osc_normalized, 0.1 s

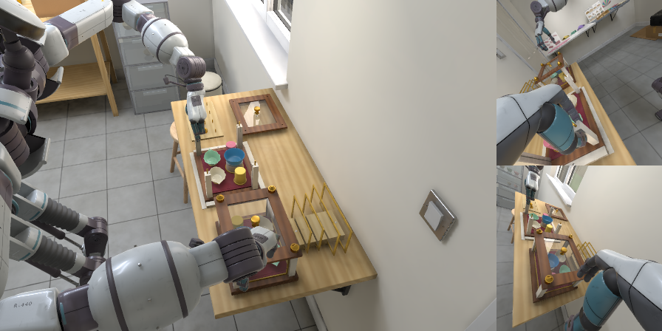R 628 -560 236, 0 -1 -100, 71 71 -1, 90, tips 21 3 153, 34 113 154, 9 113 155. L 579 122 125, -1 1 -100, -6 100 1, 7, tips 21 -39 153, 23 -78 155, 9 -56 79. Base. Camera 478 -1037 1067, 19 69 -70, 97 -25 1

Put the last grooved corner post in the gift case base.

[0.000, 0.000, 0.000, 0.000, 0.000, 0.000, -0.52, 0.000, 0.000, 0.000, 0.000, 0.000, 0.000, 0.000, 0.000, 0.000, 0.000, 0.000, 0.000, 0.000, 0.000, 0.000, 0.86, -0.002, 0.012, 0.001, -0.001, -0.007, -0.004, 0.000, 0.000, 0.000, 0.000, 0.000, 0.000]
